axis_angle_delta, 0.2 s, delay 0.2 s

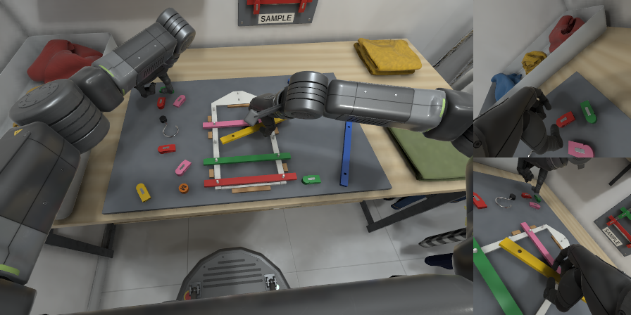R 475 -112 56, -1 0 -100, 93 36 -1, 5, tips 17 32 106, 18 61 108, 6 44 63, -10 41 57, -22 41 51. L 632 188 60, -1 0 -100, -3 -100 0, 18, tips 17 -24 107, 17 -71 108, 6 -43 74, -10 -40 66, -21 -39 60. Base. Head -5 54. Camera 104 -8 521, 51 -5 -86, -9 -100 1

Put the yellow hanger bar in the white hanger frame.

right position: -1.4 4.3 -0.8; rotation: 0.01 -0.02 -1.00 21.2; gripper: 0.0; thumb: 0.1 0.6 -0.3; index: 0.1 -0.7 -0.3; middle: 0.0 0.1 -0.1; ring: 0.0 0.3 -0.2; little: 0.0 0.1 -0.1
left position: 0.0 0.1 0.0; gripper: 1.8; thumb: 0.0 0.0 0.0; index: 0.0 0.1 0.0; middle: 0.0 0.0 0.0; ring: 0.0 0.0 0.0; little: 0.0 0.0 0.0
head: 0.0 -0.1
